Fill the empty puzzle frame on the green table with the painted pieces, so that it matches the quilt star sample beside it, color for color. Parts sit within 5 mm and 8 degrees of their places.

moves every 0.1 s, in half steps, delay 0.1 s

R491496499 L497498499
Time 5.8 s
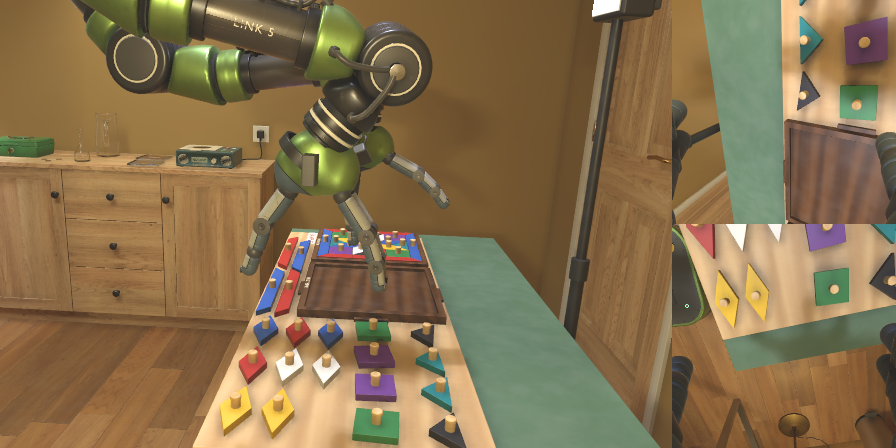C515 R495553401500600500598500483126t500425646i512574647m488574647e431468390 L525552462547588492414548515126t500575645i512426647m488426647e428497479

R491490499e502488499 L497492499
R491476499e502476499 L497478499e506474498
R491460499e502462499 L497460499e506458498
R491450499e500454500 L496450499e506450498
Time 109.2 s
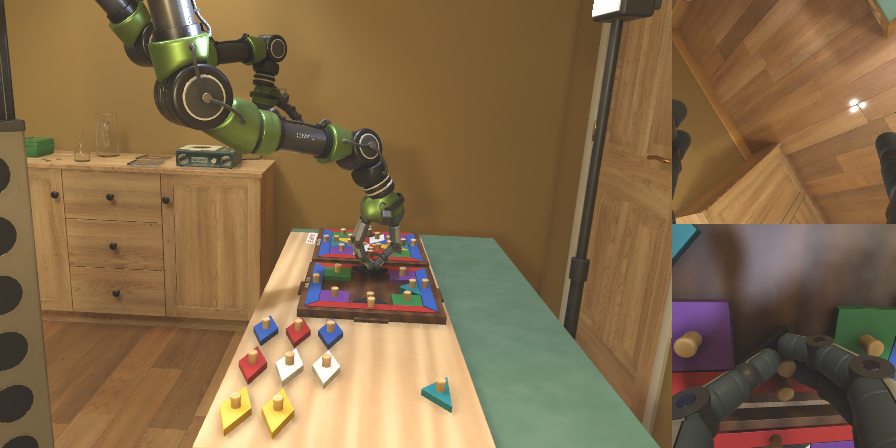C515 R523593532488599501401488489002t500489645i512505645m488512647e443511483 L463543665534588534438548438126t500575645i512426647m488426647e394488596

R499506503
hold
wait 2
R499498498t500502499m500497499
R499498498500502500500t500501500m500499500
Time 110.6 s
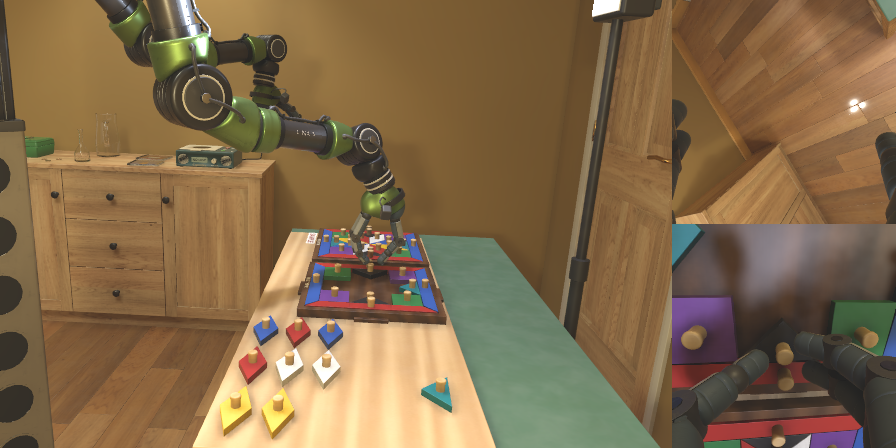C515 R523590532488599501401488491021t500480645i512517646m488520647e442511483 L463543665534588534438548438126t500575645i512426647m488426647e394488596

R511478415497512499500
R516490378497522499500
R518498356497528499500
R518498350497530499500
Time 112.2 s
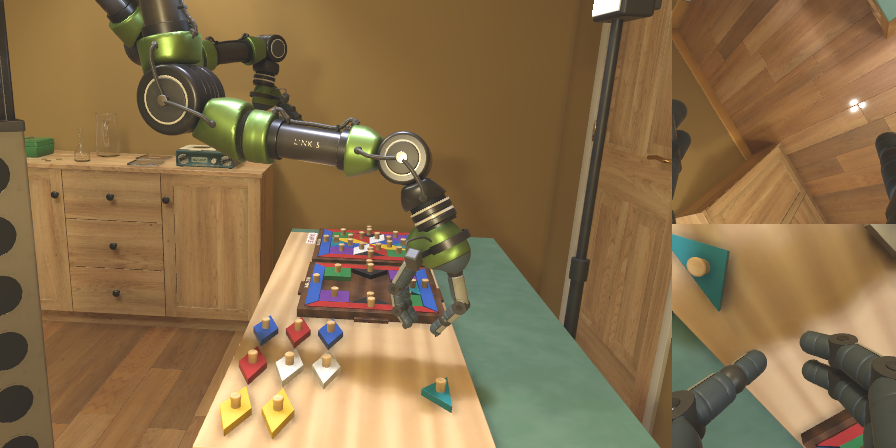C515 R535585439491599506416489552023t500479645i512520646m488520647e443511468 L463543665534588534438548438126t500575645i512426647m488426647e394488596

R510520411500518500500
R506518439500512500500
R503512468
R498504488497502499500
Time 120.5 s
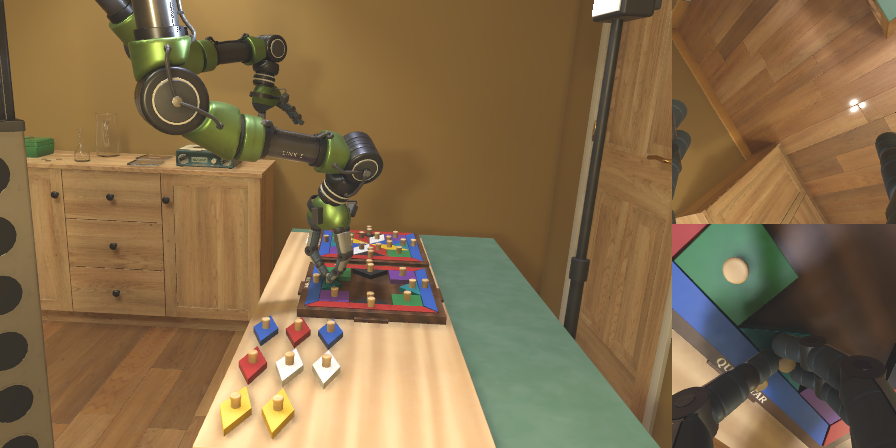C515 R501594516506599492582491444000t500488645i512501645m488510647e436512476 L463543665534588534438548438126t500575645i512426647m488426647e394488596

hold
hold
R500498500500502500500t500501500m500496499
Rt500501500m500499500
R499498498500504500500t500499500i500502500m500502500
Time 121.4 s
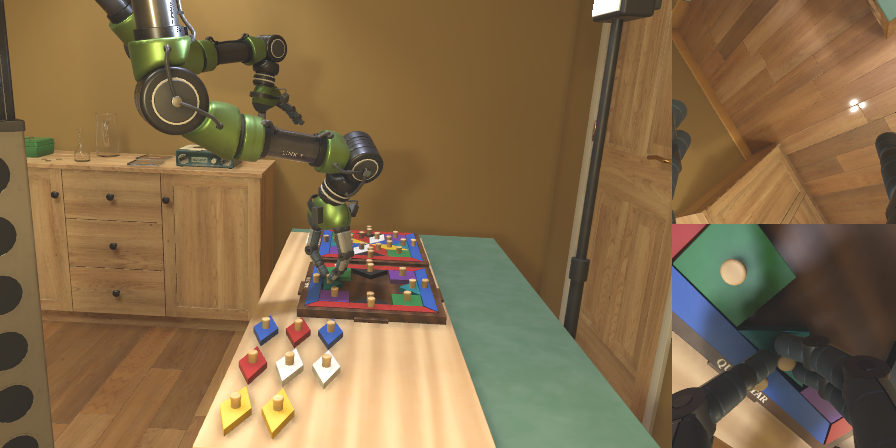C515 R501594516506599492581491442006t500486645i512503645m488513647e436512476 L463543665534588534438548438126t500575645i512426647m488426647e394488596

R497460497i500513501m500505500
R491460484t500498500i500508501
R480468462501502497500
R463482430503508497500i500502500
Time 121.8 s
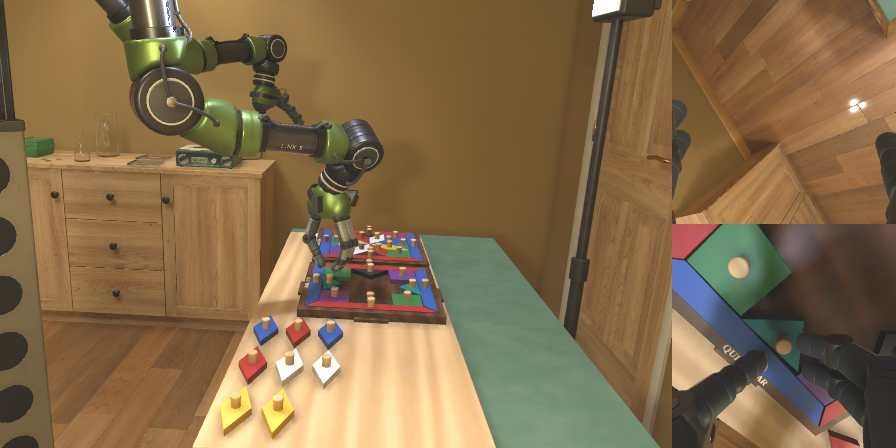C515 R500588515506600492581491442023t500479645i512518646m488520647e434512475 L463543665534588534438548438126t500575645i512426647m488426647e394488596

R449492398503514497500
R440496381501518497500i500501500
R436498375501518497500
R436500375499520498500
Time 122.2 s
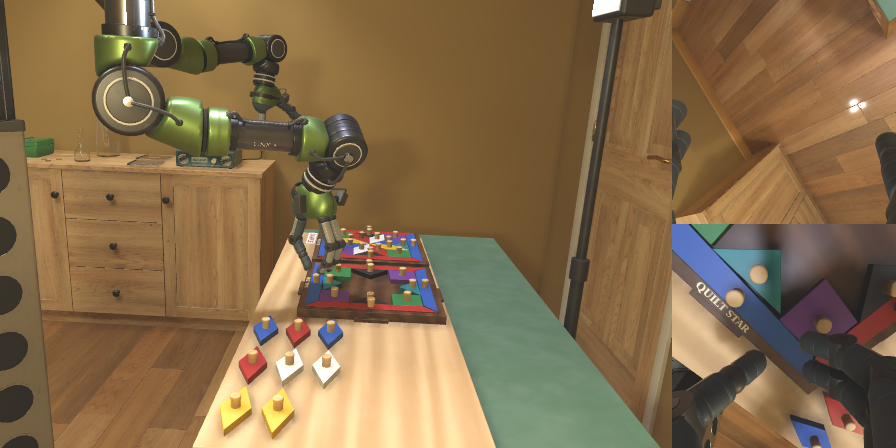C515 R493585500507600494577490437024t500479645i512520646m488520647e420512471 L463543665534588534438548438126t500575645i512426647m488426647e394488596

R438502377497520499500
R444508388497518499500
R451514402497516499500
R462520426498512501500
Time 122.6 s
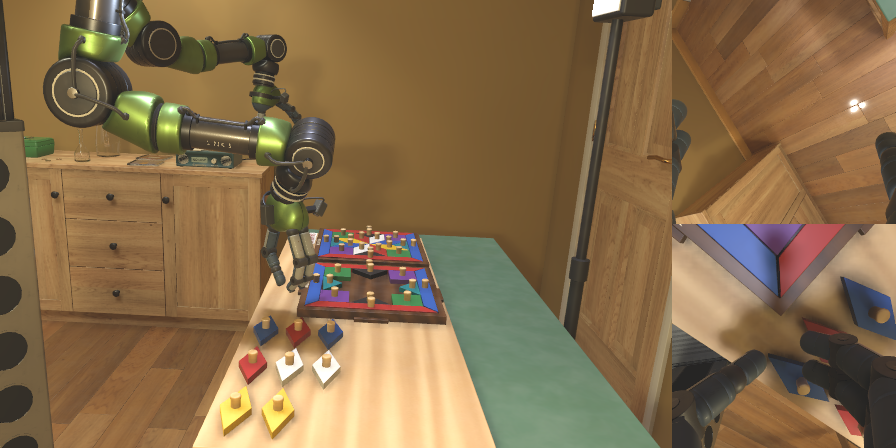C515 R482586478507600493569490428024t500479645i512520646m488520647e405510474 L463543665534588534438548438126t500575645i512426647m488426647e394488596

R473522448498508501500
R487518471
hold
hold
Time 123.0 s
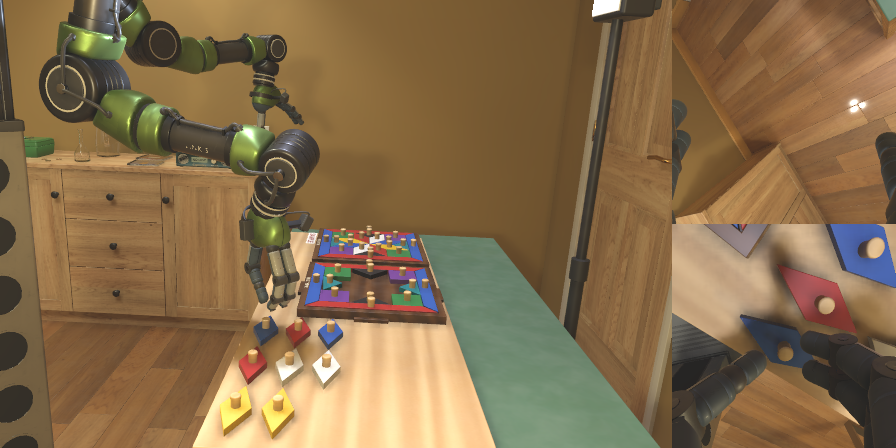C515 R476589468507599493564490424024t500479645i512520646m488520647e403509479 L463543665534588534438548438126t500575645i512426647m488426647e394488596

R497500499
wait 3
R499500498
hold
hold
R499516496t500504500i500495500m500495500
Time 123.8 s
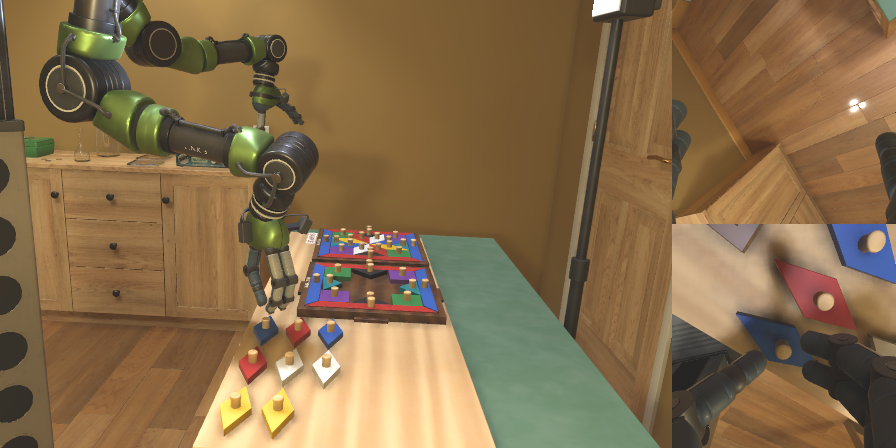C515 R476590467507599492564489424024t500479645i512520646m488520647e403509479 L463543665534588534438548438126t500575645i512426647m488426647e394488596

R499532496
R499536496t500504500m500495500
R499530498t500504500i500495500m500495500
R499518498t500504500i500495500m500495500
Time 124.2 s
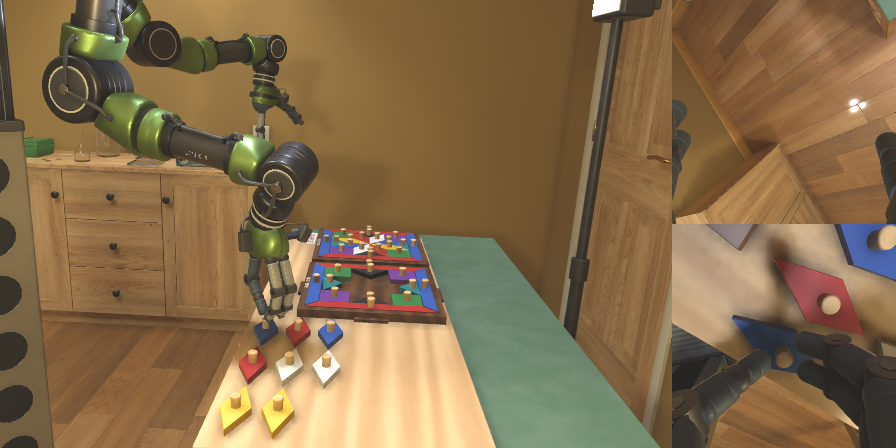C515 R476594467507599492564489424016t500482645i512516646m488516647e404510479 L463543665534588534438548438126t500575645i512426647m488426647e394488596

Rt500504500i500495500m500495500
Rt500504500i500495500m500494500
Rt500502500i500495500m500497500
Rt500499500i500495500m500500499
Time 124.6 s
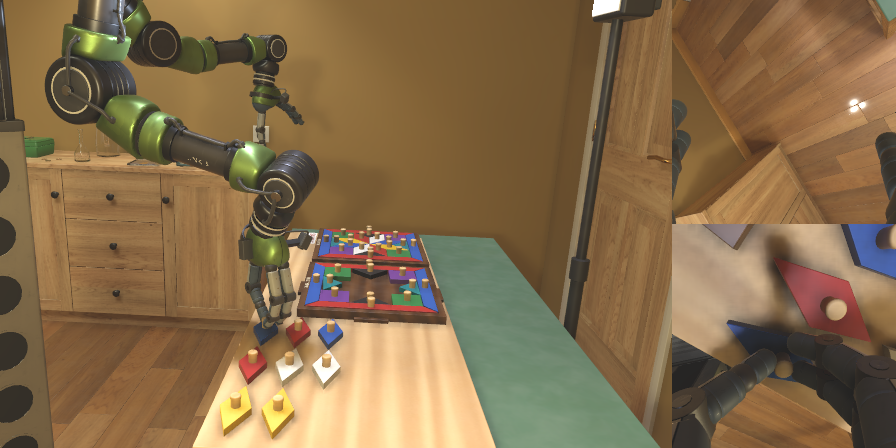C515 R476596467507599492564489424007t500486645i512510647m488511647e405510478 L463543665534588534438548438126t500575645i512426647m488426647e394488596

Ri500495500m500500499
Rt500504499i500499499m500495498
Rt500507498i500499498m500493498
hold
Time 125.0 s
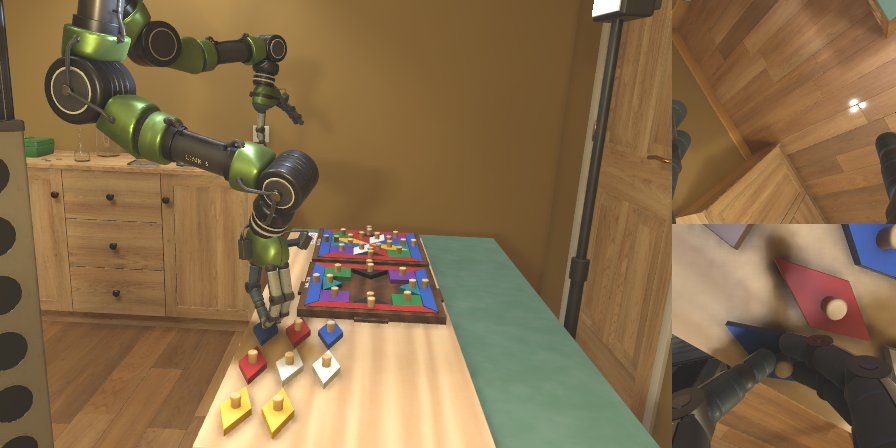C515 R476596467507599492564489424005t500486646i512505647m488511647e405510478 L463543665534588534438548438126t500575645i512426647m488426647e394488596

Rt500505498
hold
R499496498m500493498
R499488498t500503499
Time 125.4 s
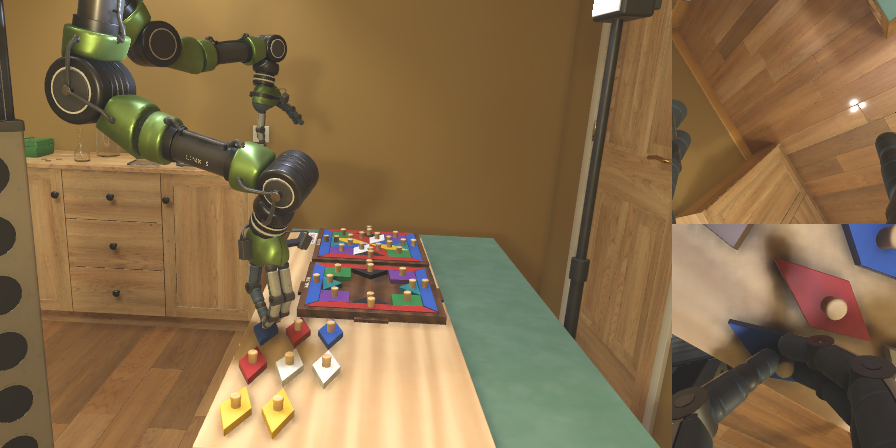C515 R476596467507599492564489424003t500488645i512505645m488511647e405510478 L463543665534588534438548438126t500575645i512426647m488426647e394488596

R499476498
R497464499
R501454502500502500500
R510452513500512500500
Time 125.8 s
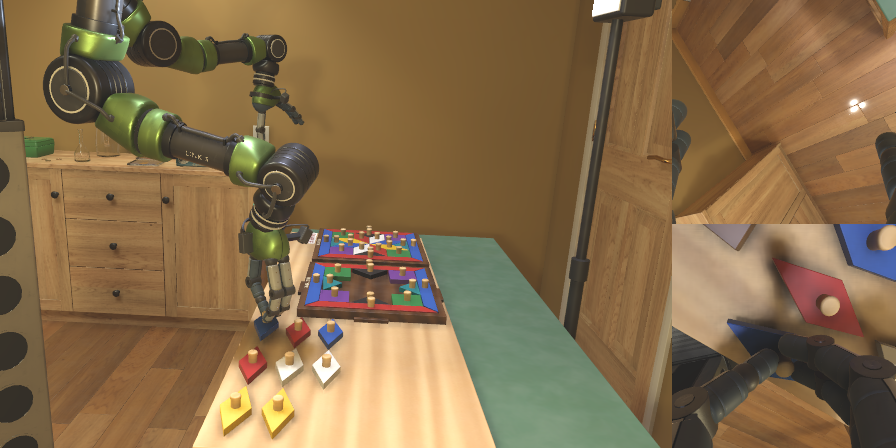C515 R476593467507599492564489424003t500488645i512505645m488511647e404510479 L463543665534588534438548438126t500575645i512426647m488426647e394488596

R526454530500526500500
R550470558500548500500
R572484584500568500500
R585494603502580499500
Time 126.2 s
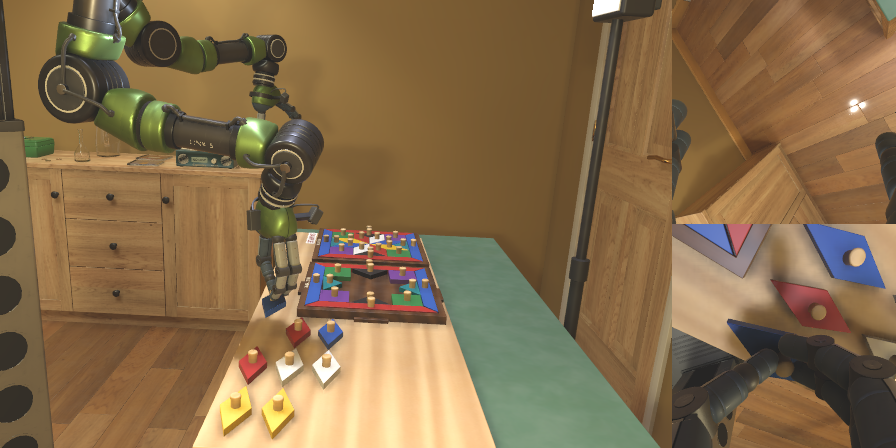C515 R481585472506599490553489416003t500488645i512505645m488511647e404510477 L462543665534588534438548438126t500575645i512426647m488426647e394488596

R586498609502584499500
R586500609502586499500
R586500607502586499500
R579504599503580497500
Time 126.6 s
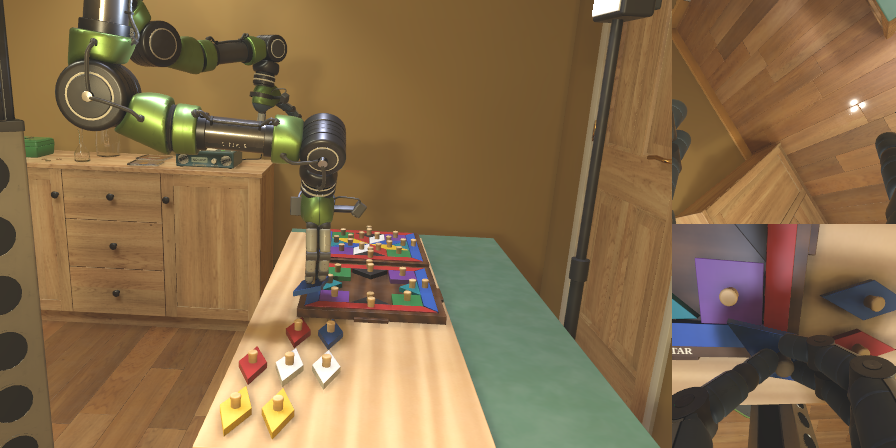C515 R496585490500599488506488401003t500488645i512505645m488511647e412511471 L463543665534588534438548438126t500575645i512426647m488426647e394488596

R567508588503568497500
R550516566503552497500
R535520544501536497500
R517524522
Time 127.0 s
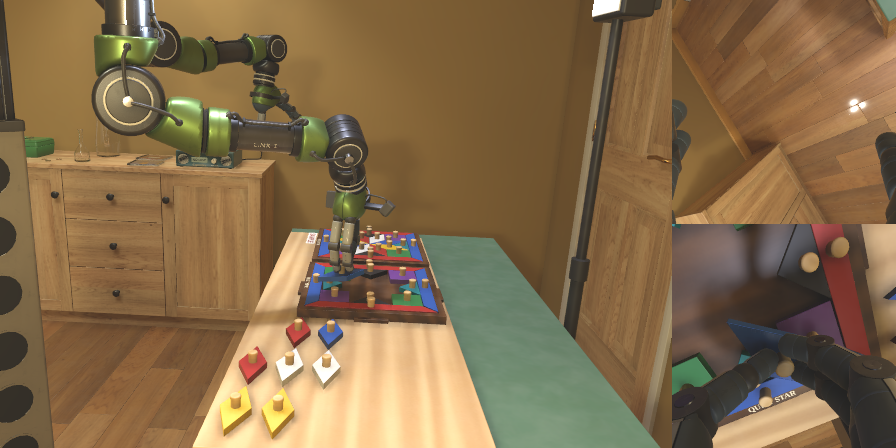C515 R509586506495599490463489408003t500488645i512505645m488511647e423513471 L463543665534588534438548438126t500575645i512426647m488426647e394488596

R506522506
hold
R499506498
hold
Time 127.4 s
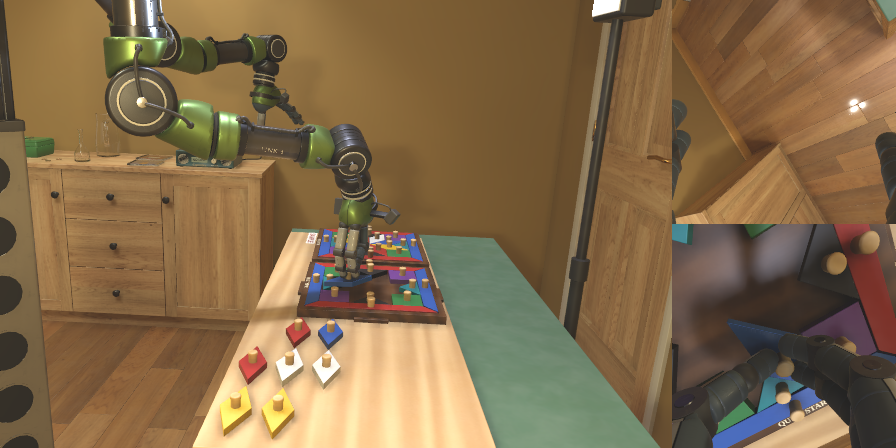C515 R511590509495599490456489411003t500488645i512505645m488511647e426513472 L463543665534588534438548438126t500575645i512426647m488426647e394488596

hold
Rm500492497
hold
R497502499
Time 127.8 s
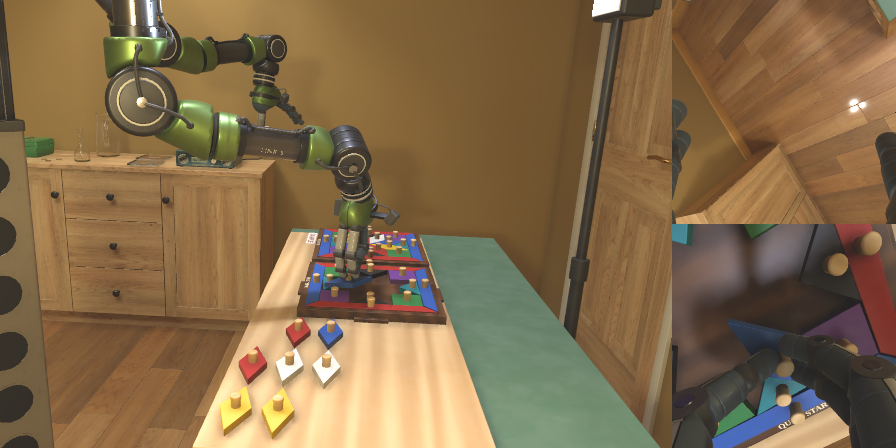C515 R511591509495599490456489411003t500488645i512505645m488511647e426513472 L463543665534588534438548438126t500575645i512426647m488426647e394488596

R497504499501500502500
R497508499
R499510498
R497512499
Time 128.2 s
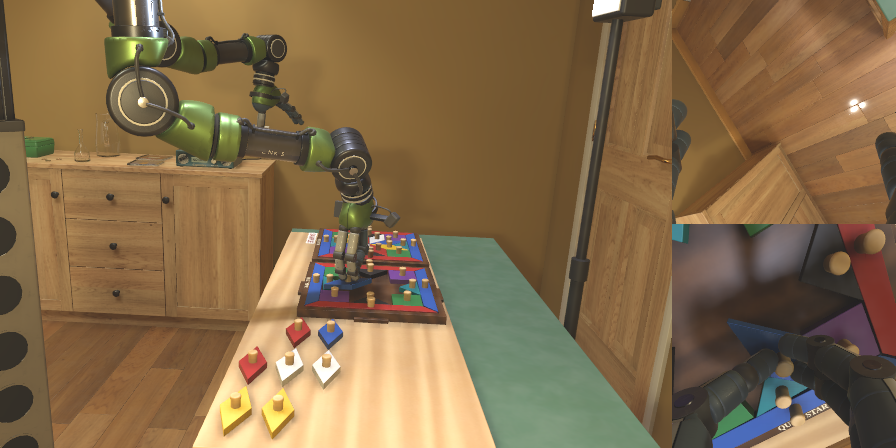C515 R511592509494599491456489411003t500487645i512505645m488511647e426513472 L463543665534588534438548438126t500575645i512426647m488426647e394488596

R497512499
R495510497
R492508496
R491506497
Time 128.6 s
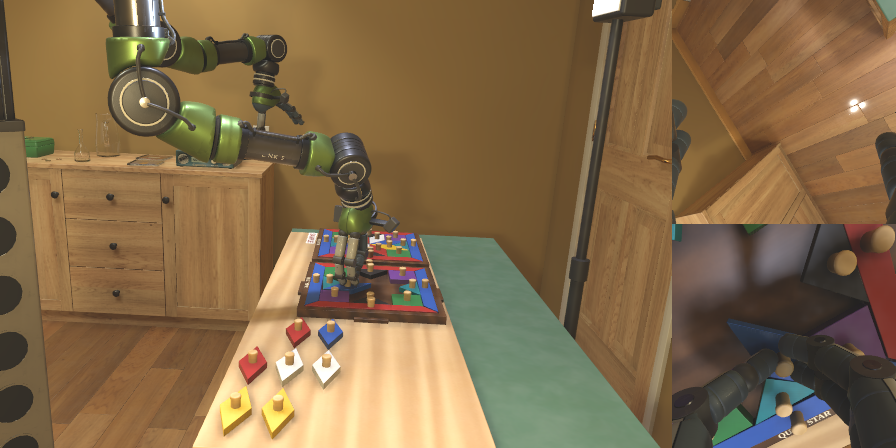C515 R511594509494599491456489411003t500487645i512505645m488511647e427513473 L463543665534588534438548438126t500575645i512426647m488426647e394488596

R493504498
hold
hold
R497500499500502500500t500503499m500495498
Rt500501500m500498500
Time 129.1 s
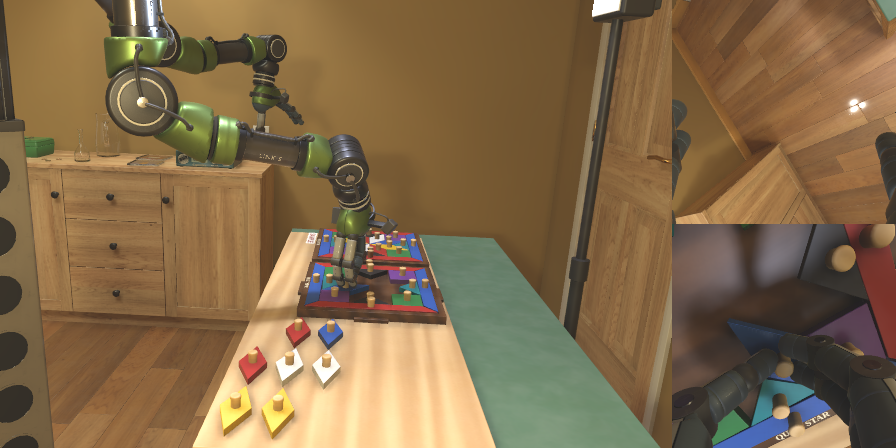C515 R510595509495599491456489411003t500487645i512505645m488510647e426513472 L463543665534588534438548438126t500575645i512426647m488426647e394488596

R497500499500504500500t500499500i500501500m500501500
R497498499t500497500i500503500m500502500
R499490498t500496500i500504500m500503499
R499482498t500495500i500506501m500505500
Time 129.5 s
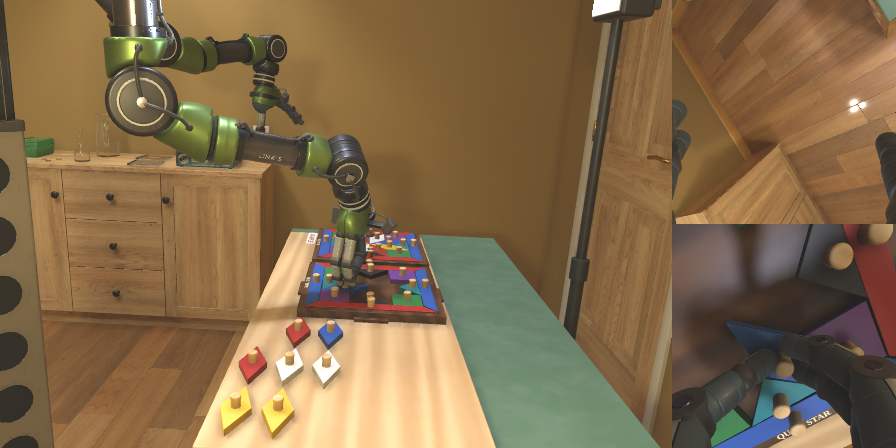C515 R510595509494599491454489412007t500486646i512506645m488512648e426513472 L463543665534588534438548438126t500575645i512426647m488426647e394488596

R499468498t500493500i500511501m500509499
R496460495t500495500m500507500
R492460480t500497500i500508501
R484466457500496500500
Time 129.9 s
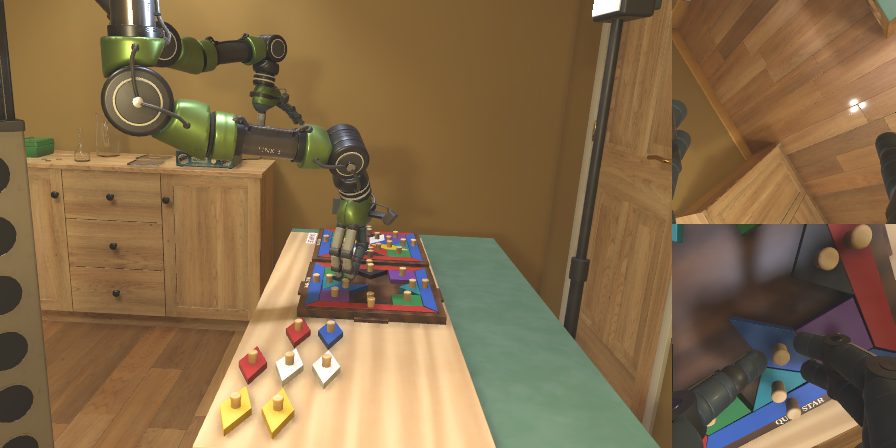C515 R510589508494599491454489412022t500479646i512516646m488519647e425513472 L463543665534588534438548438126t500575645i512426647m488426647e394488596

R473478414500498500500i500503501
R464488379499500498500
R457496354
R455498349499504498500
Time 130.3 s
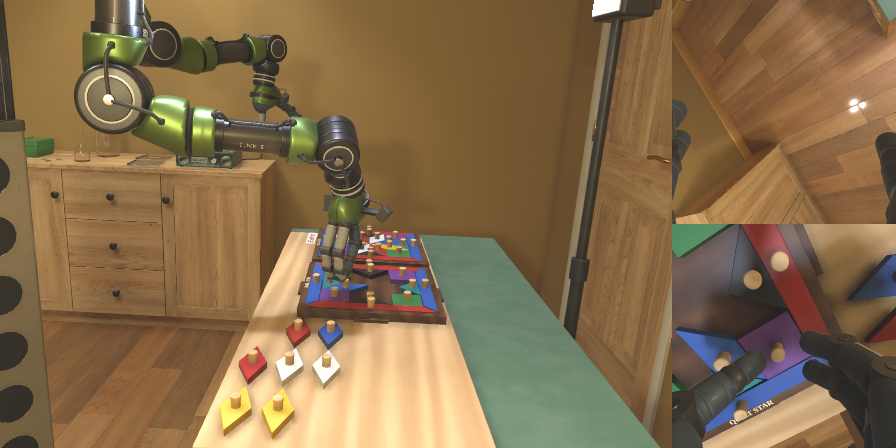C515 R505586492495599491455490412024t500479646i512520647m488520647e417512471 L463543665534588534438548438126t500575645i512426647m488426647e394488596

R455500349
R455500349498504501500
R456500346498504501500
R457502348
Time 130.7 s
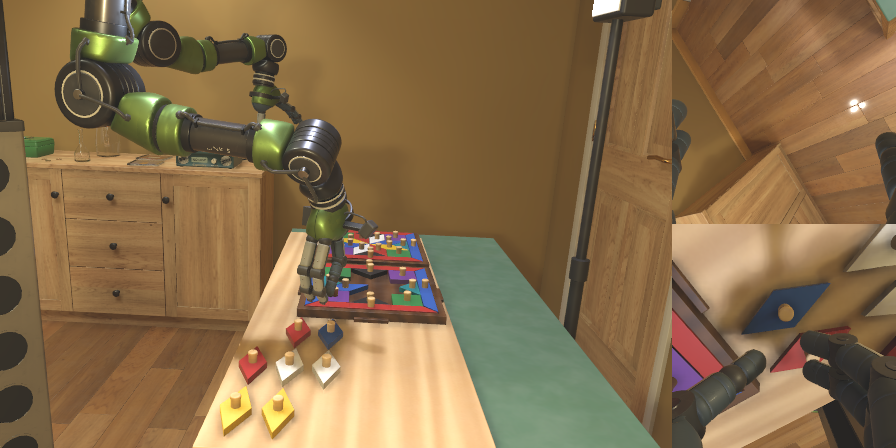C515 R497585465495600492453490412024t500479646i512520647m488520647e410511477 L462543665534588534438548438126t500575645i512426647m488426647e394488596

R458508360498502501500
R464516377498502501500
R471522408
R482522434
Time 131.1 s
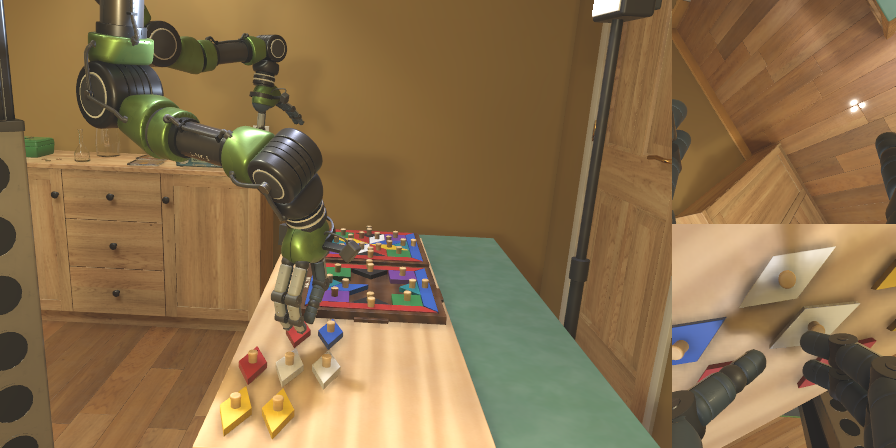C515 R490587442496600492451491413024t500479646i512520647m488520647e415511481 L463543665534588534438548438126t500575645i512426647m488426647e394488596

R489516466
hold
R497502497498502501500
R497500499
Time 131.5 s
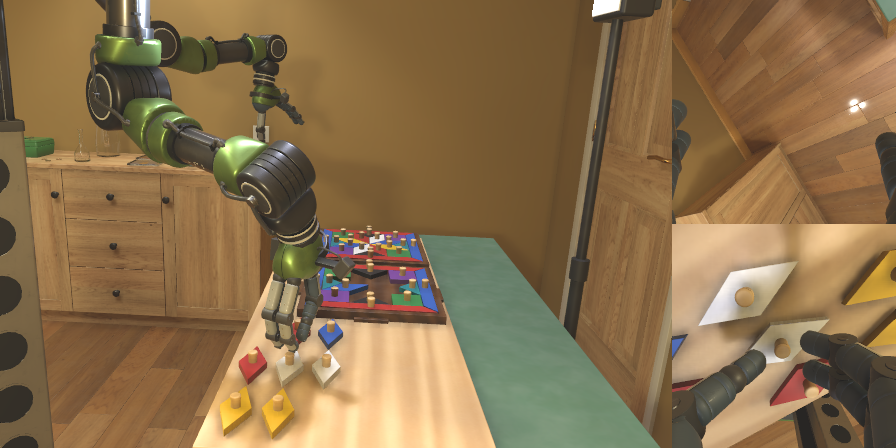C515 R488590436495600491451490413024t500479646i512520647m488520647e419512480 L463543665534588534438548438126t500575645i512426647m488426647e394488596

hold
R499502498t500504500i500496500m500495500
R499516498t500505500i500495500m500494500
R500530500t500505500i500495500
